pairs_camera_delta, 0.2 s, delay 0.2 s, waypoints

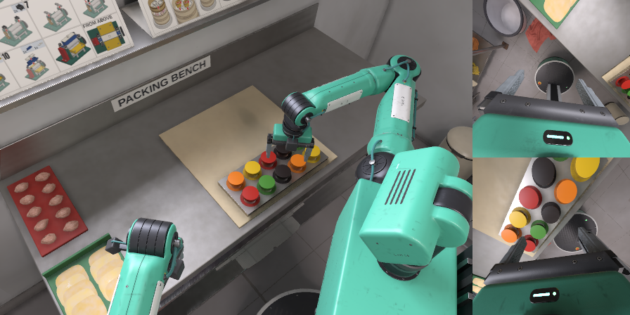R 163 -7 1156, -3 60 80, 100 9 -3, 110. L -156 274 818, -3 61 80, 35 -74 58, 110. Base. Camera 1083, 3 -60 -80

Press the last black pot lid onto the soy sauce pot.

R: position x=-2 y=-15 z=-37 rotation rx=-0.6 ry=-0.1 rz=-0.2 | L: position x=-1 y=+0 z=+1 | base forward=+0 left=+0 turn_left=+0.0
